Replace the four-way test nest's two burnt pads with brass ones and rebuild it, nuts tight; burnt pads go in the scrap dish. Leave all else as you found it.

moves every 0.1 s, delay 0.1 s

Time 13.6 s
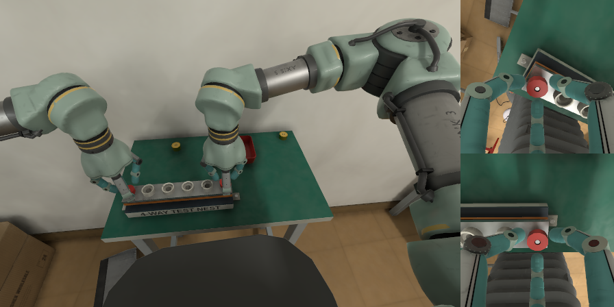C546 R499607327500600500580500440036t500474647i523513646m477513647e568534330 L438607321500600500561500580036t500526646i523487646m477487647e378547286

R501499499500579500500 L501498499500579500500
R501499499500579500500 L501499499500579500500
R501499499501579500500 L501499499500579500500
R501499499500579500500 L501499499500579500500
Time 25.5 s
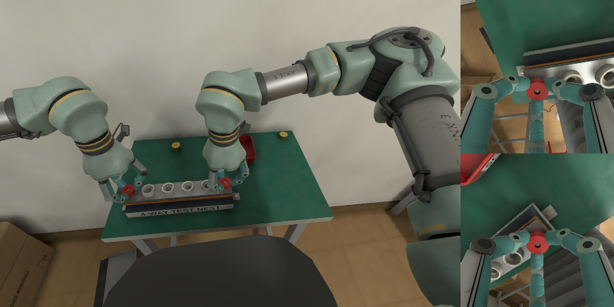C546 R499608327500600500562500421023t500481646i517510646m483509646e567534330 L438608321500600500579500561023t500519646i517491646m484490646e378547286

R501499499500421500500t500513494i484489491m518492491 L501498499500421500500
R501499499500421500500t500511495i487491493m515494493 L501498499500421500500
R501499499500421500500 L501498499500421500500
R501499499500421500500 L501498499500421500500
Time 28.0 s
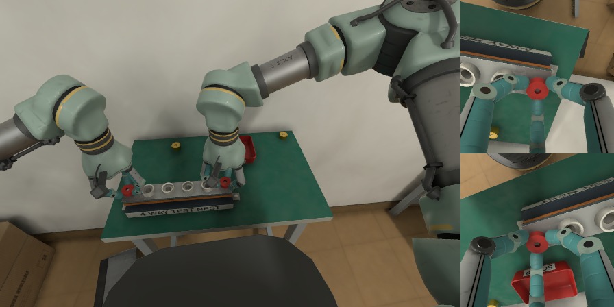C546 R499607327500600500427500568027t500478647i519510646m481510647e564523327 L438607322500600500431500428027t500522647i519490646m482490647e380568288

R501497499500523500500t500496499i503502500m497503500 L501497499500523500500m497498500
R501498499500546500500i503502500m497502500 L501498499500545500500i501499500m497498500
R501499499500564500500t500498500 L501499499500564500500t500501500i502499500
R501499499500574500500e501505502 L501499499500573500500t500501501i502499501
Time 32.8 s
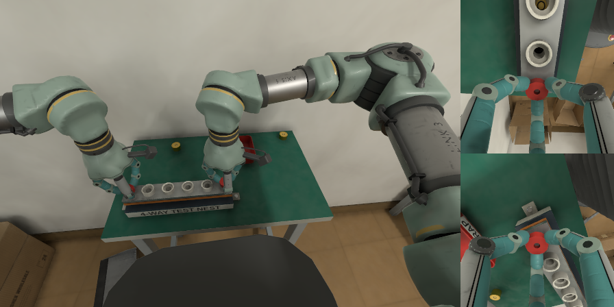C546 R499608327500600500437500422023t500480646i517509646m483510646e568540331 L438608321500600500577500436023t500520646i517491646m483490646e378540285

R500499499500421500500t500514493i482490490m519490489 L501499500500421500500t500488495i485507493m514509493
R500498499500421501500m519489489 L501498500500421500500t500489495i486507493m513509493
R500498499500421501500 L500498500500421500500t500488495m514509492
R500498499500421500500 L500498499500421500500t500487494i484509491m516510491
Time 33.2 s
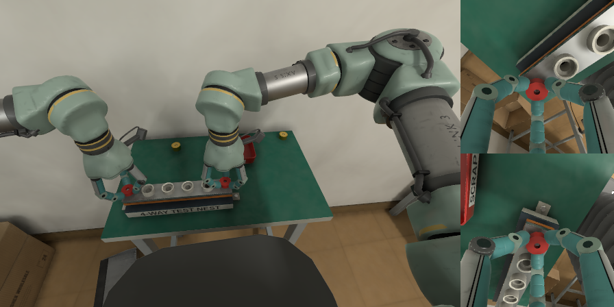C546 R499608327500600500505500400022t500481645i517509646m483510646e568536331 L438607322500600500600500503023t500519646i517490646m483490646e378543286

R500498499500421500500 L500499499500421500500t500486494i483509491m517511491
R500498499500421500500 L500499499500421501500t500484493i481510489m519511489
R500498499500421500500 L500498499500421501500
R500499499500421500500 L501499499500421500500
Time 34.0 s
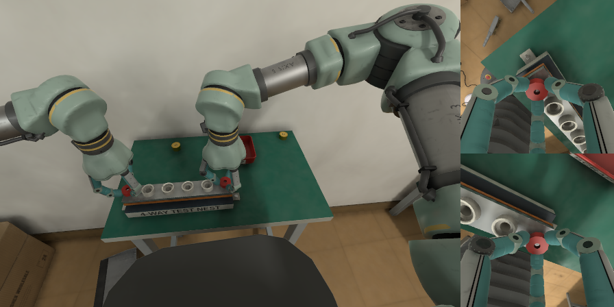C546 R499608327500600500597500523022t500481645i517509646m483510646e566528328 L438607322500600500478500598022t500519646i516490646m483491646e377553286

R501498499500421500500 L501498499500421500500t500488494i485510491m517510491
R501499499500421500500t500512495i485492492m517491491 L501498499500421500500t500486493i483511490m519511489
R501498499500421500500t500513494i483491491m518490490 L501498499500421500500t500485493i481511489
R501498499500421500500 L501498499500421500500
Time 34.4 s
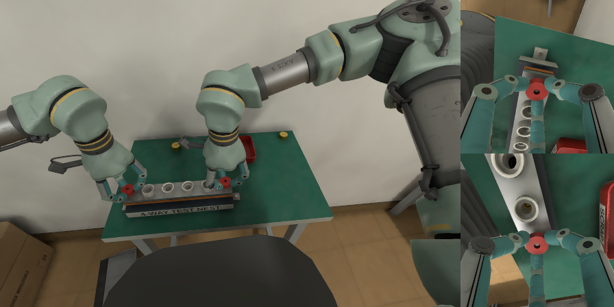C546 R499607327500600500557500582023t500481646i517509646m483509646e565526328 L438607322500600500419500558023t500519646i517490646m483490646e378557287

R501499499500421500500t500514493i482491490m519490489 L501498499500421500500
R501499499500421500500 L501498499500421500500
R501499499500421500500 L501499499500421500500t500487494i484509491m516510491
R501498499500425500500 L501499499500425500500t500489495i486508493m514509493
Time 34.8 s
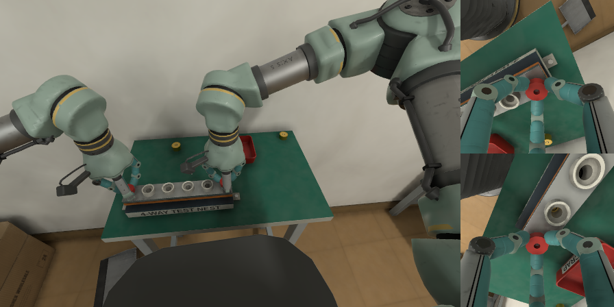C546 R499607327500600500478500598022t500481645i516510645m483509646e565524327 L438607322500600500402500480023t500519646i517490646m483490646e379563287

R501498500500444500500 L501499499500444500500t500490495i487508493m513508493
L501499499500466500500
R501499500500485500500
hold
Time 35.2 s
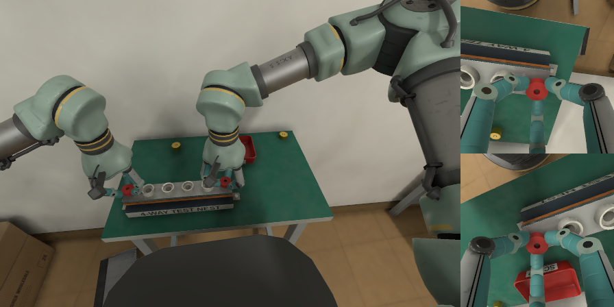C546 R499607327500600500429500570022t500481645i517510645m483509646e564523327 L438607322500600500429500430023t500520646i517491646m483490646e380568288

hold
hold
R501497500t500511495i486493493m515492492 L501497499t500492497i489505495m510506495
Rt500504499i495497498m505497498 Lt500497499i496502499m503502499
R501496500t500499500i501500500m499500500 L501496499t500501500i501500500m499500500
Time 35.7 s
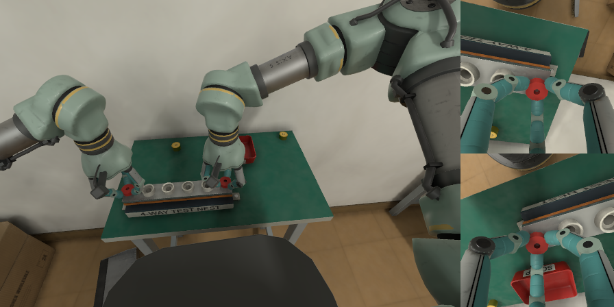C546 R499607327500600500427500568023t500480646i517510646m483509646e564522327 L438607322500600500431500428024t500520646i518490646m483490646e380568288

R501495499t500498500i502501500m498501500 L501495499t500502500i502499500m498499500
Rt500497500i502502500m497502500 Lt500503500i503499500m497499500
R501496499500504501500i502502500 L501495499500504500500t500503500i503498500m497498500
R501497499500523500500e500499500 L501497499500522500500
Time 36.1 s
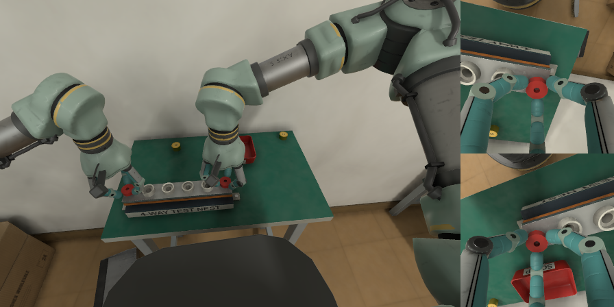C546 R499606327500600500427500568029t500477646i519511646m480511646e564522326 L438606321500600500431500428029t500523646i520489646m480489646e380568288

R501498499500546500500t500499500i502501500m498501500 L501498500500543500500t500502500m498498500
R501498499500565500500t500498500i502501500m498502500 L501499500500561500500t500502500i501499500m498499500
R501499499500574500500 L501498499500570500500i501499500
R501499499500577500500t500498500i502501500 L501498499500573500500
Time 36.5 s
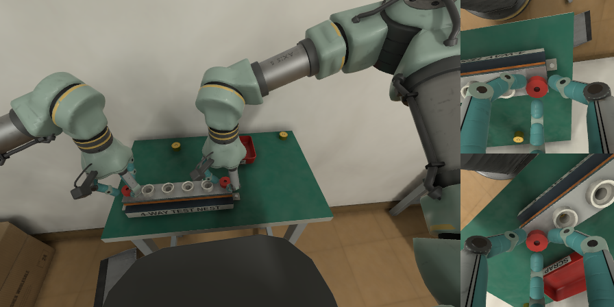C546 R499606327500600500473500596034t500475646i522512646m478513646e565522327 L438606322500600500404500472035t500526646i522488647m478487647e379563288

R501499499500578500500 L501498499500574500500t500501500
R501499499500579500500 L501498499500575500500
R501499499501579500500 L501499499500575500500
R501499499500579500500 L501499499500575500500
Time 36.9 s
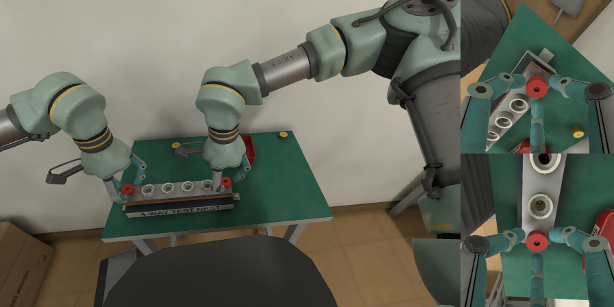C546 R499606327500600500544500590036t500474646i523513646m477513646e565524327 L438606322500600500408500539037t500526646i523487647m477487647e378559287

R501499499500579500500 L501499499500575500500
R501499499500579500500 L501498499500574500500
R501499499500579500500 L501498499500574500500
R501499499501579500500 L501498499500575500500
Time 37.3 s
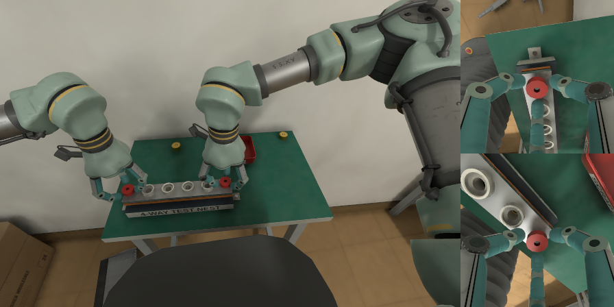C546 R499606327500600500596500529036t500474646i523513646m477513646e566527328 L438606322500600500462500593037t500527646i523487647m477487647e378553287

R501499499501579500500e502507502 L501499499500575500500
R501499499501579500500 L501498499501575500500
R501499499500579500500 L501499499500575500500
R501499499500579500500 L501498499500575500500
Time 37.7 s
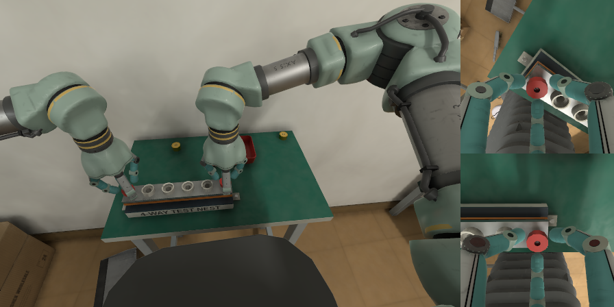C546 R499606327500600500586500449036t500474646i523513646m477513646e567529329 L438606322500600500539500592037t500527646i523487647m477487647e378548286

R500499499500579501500 L500499499500575500500
R500499499500579500500 L501498499500575500500
R501499499500578500500 L501499499500571500500
R501499499500579500500 L501498499500553500500
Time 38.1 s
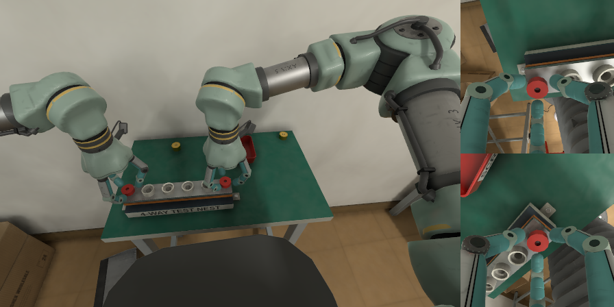C546 R499606327500600500520500402036t500474646i523513646m477513646e567532329 L438606322500600500593500537037t500527646i523487647m477487647e378544286

R501499499500579500500
R501499499500579500500
R501499499500579500500
R501498499500579500500
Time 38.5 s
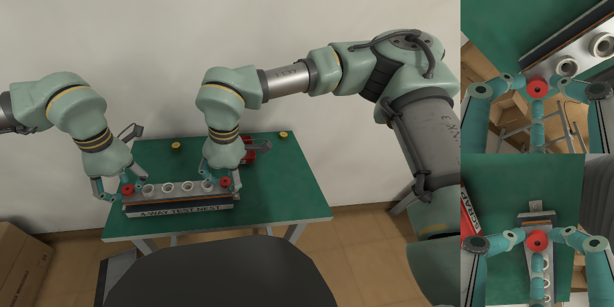C546 R499606327500600500434500425036t500474646i523513646m477513646e568538331 L438606322500600500600500502037t500527646i523487647m477487647e378541285

R501499499500579500500
R501499499500579500500
R501499499500575500500
R500499499500556500500
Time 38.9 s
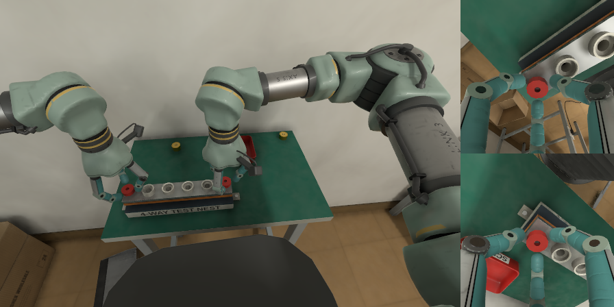C546 R499606327500600500401500488036t500474646i523513646m477513646e569542331 L438606322500600500600500501037t500527646i523487647m477487647e378541285

R501499499
hold
hold
hold
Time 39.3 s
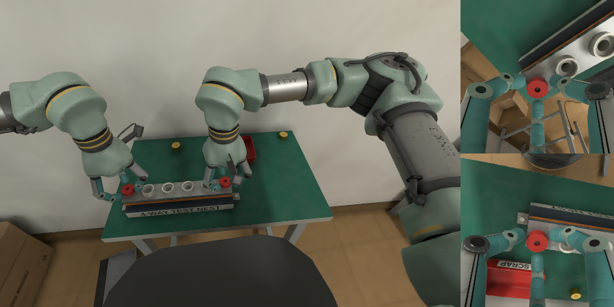C546 R499606327500600500404500526036t500474646i523513646m477513646e569545332 L438606322500600500600500502037t500527646i523487647m477487647e378541285

hold
R500501499t500503500i497498500m503498500 L501501499t500496500i496502500m504502500
R500502499t500504500 L501503499t500495500
R500503499t500504500i497498500m503498500 Li496502500m504502500
Rt500504500i496498500m504498500 Lt500495500i495502500m504502500
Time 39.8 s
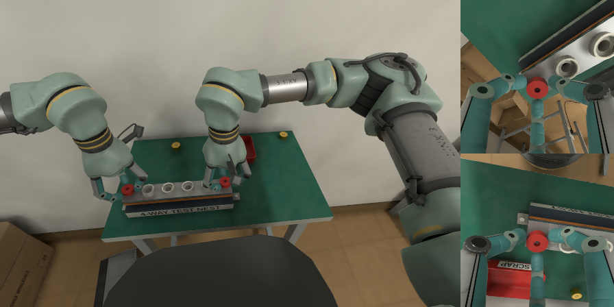C546 R499607327500600500404500526032t500476646i521512646m479512646e569545332 L438606322500600500600500502031t500524646i521488647m479488647e378542285

Rt500504500 L501500499t500495500i496502500m504502500
R501500499501497500500t500504500i496498500m504498500 L500500499500497500500t500501500i495502500m501500500
R501499499501478500500t500499500i496498500m499500500 L500500499500478500500t500496498i495503497m505503497
R501499499500456500500t500503498i496497498m505497498 L500500499500456500500t500490495i488508493m513508493
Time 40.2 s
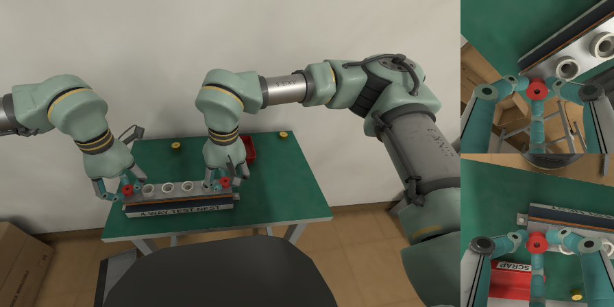C546 R499607327500600500403500526026t500479647i518511646m482511647e568546332 L438607322500600500600500502026t500521647i518490647m482489647e378542286

R501499499500438500500t500510496i489493494m513493494 L501499499500438500500t500484493i481511489m519512489
R501499500500429500500t500513495i488491493m515492493 L501498499500429500500t500488495i486507493m513508493
R501498500500425500500i488491493 L501498499500425500500i486506493
R501498499500424500500t500511495i488490493m512492493 L501498499500424500500
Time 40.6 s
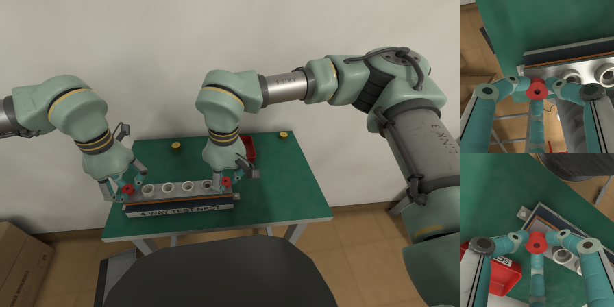C546 R499607327500600500403500475023t500480646i516511646m483510646e568542331 L438607321500600500586500551023t500520646i517491646m483490646e378545286

R501498499500423500500e498481497 L501498499500423500500
R501498499500423500500m513491493 L500498499500423501500
R501498499500423500500m512492493 L500498499500423501500
R501498500500423500500i489490493 L501498499500423501500m513508494
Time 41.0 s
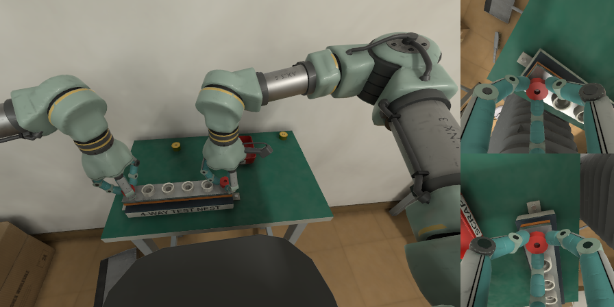C546 R499607327500600500451500413023t500480646i516511646m484510646e568537330 L438607321500600500523500597023t500520646i517491646m483490646e377550286

R501498500500423500500 L501498499500423500500t500488495i485508492m514509493
R500498500500423500500 L501497499500423500500t500487494i484508491m515510492
R500498499500423501500t500512495i487488492m514491493 L501497499500423500500t500489495i486507493m513508493
R500497499500423501500t500514494i485487491m516489491 L501497499500423500500
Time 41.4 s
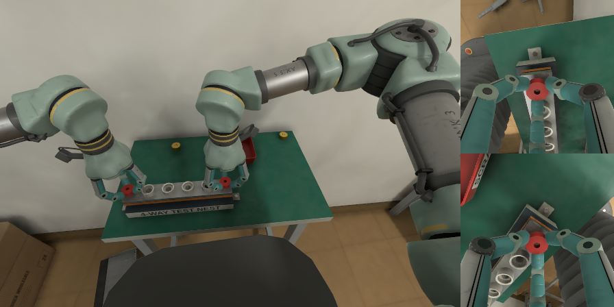C546 R499607327500600500529500404023t500480646i516511646m484510646e567533330 L438607321500600500445500584023t500520646i517491646m483490646e378555286

R501497499500423501500t500515493i483486489m518488490 L501497499500423500500t500487494i484508491m515509492
R501497499500427500500m517488490 L501497499500427500500t500486494i482510490m517510491e504521503
R500497499500446500500m516488490 L500497499500446500500t500485493i481512489m519511489
R500496500500468500500 L500496499500468500500m520510489
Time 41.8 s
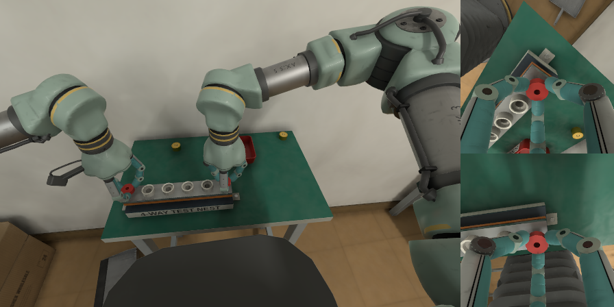C546 R499607327500600500593500463022t500480646i517509646m485510646e566529329 L438607321500600500401500510023t500519646i516490646m482491646e378562287

R500493499 L500493500
R501491499t500514494i484488491m513489492 L501491499t500485493
R501489499t500516492i482487489m515487490 L501489499
R501488499 L501489499
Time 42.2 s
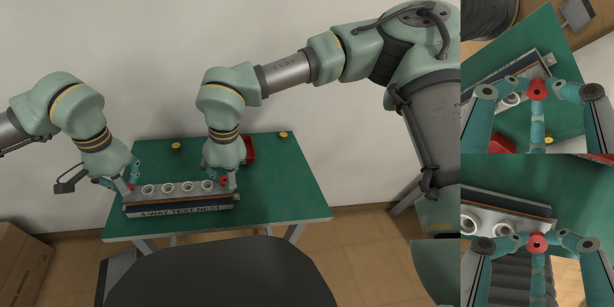C546 R499606327500600500598500481022t500480646i517509646m485510646e566528328 L438606322500600500400500491023t500519646i516490646m483491646e379562287

R501489499t500511495i489491494m509491495 L501489499
R501490499 L501490499
R501493499t500512495 L501492499
R501495499
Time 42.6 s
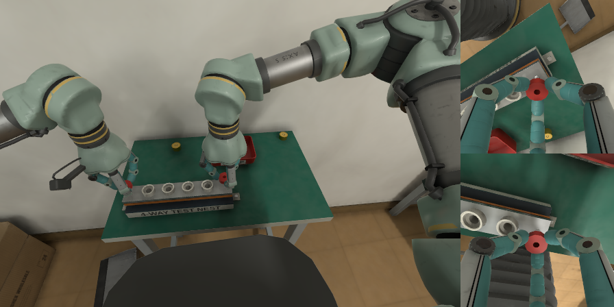C546 R499603327500600500598500481023t500479646i517509646m484509646e567526328 L438603321500600500400500491023t500519646i516490646m483491646e379560288

hold
hold
hold
R499497501500503500500 L500496501
R497495503500507500500 L499494504
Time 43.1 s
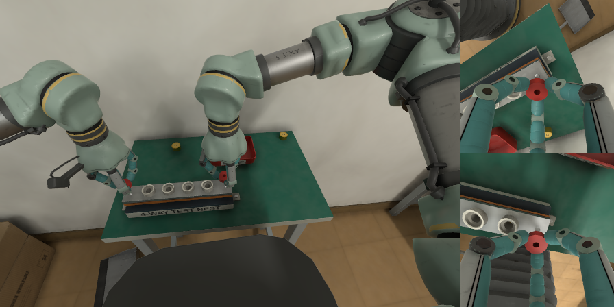C546 R499602327500600500598500481023t500479647i517509646m484509646e567525327 L438602321500600500400500491023t500519646i516490646m483491646e379559288

R493494506500512500500 L497494510
R490496508501517500500 L495496516
R487497511501521500500 L493498522i482513489m520509490
R486499512500524500500 L491498526
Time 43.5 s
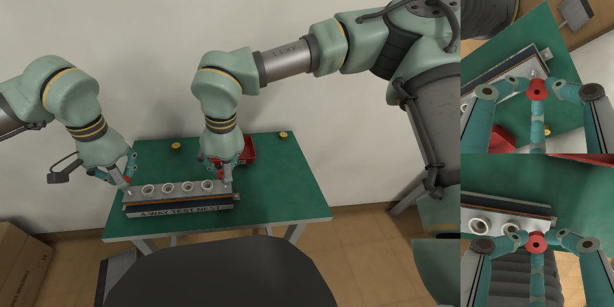C546 R496601329500600500595500469023t500479647i517509646m484509646e564525328 L437601325500600500400500491023t500519646i516490646m483491646e379558288

R485499512500525500500 L490498530
R485499512500525500500 L489498532
R485498512501525500500 L488499533501501501500
R485498512501524501500 L488498534t500487494i483510491m516508492
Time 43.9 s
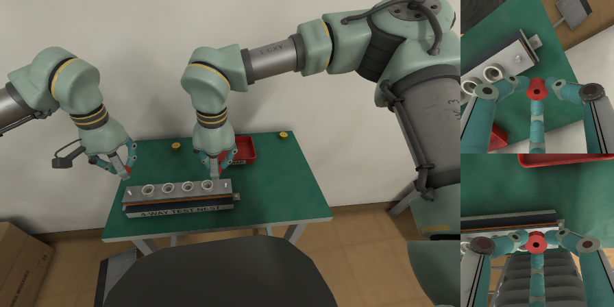C546 R492601333500600500584499445023t500479647i517509646m484509646e560526328 L434601334500600499400500491023t500520646i517491646m484491646e381556290

R486499513501525501500 L488498534t500489496i486508493m513506494
R486499512500524501500 L488498534
R486499513500525500500 L489499534t500489495
R486499512500525500500t500513494i490490494m509491495 L489500534500501500500
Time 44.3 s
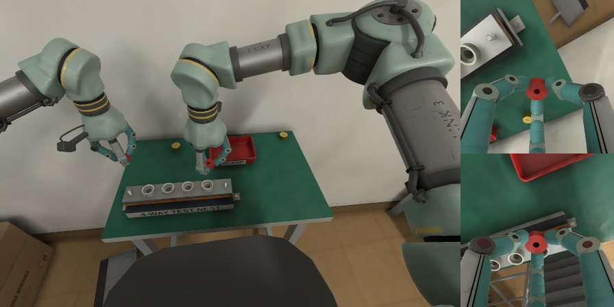C546 R487601337500600500567500425023t500479647i517509646m484509646e555528329 L430601345500600500400500492023t500520646i517491646m483490646e384555293

R485499512500525500500 L489503533
R486499512500525500500 L489507531
R486499512500524500500 L491515527
R486498512500525500500 L493522521
